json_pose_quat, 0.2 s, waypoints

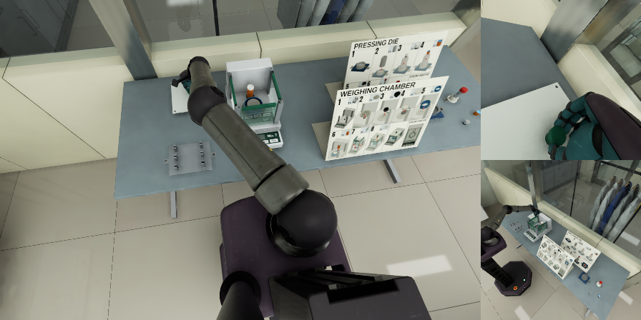R 774 264 44, 0 1 -100, 86 50 0, 22, tips 15 28 124, 21 66 126, 4 64 125, -13 61 121, -28 62 109. Base. Camera 5 146 847, 42 -7 -91, -16 -99 0
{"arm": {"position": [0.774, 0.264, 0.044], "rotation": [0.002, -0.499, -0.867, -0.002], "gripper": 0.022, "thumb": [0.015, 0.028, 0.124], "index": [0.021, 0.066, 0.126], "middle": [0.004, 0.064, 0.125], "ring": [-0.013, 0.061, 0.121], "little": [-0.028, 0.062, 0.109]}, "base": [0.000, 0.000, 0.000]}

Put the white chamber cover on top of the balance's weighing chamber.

{"arm": {"position": [0.770, 0.257, 0.146], "rotation": [0.000, -0.499, -0.867, 0.001], "gripper": 0.007, "thumb": [0.017, 0.050, 0.117], "index": [0.020, 0.053, 0.122], "middle": [0.004, 0.058, 0.123], "ring": [-0.013, 0.059, 0.121]}}
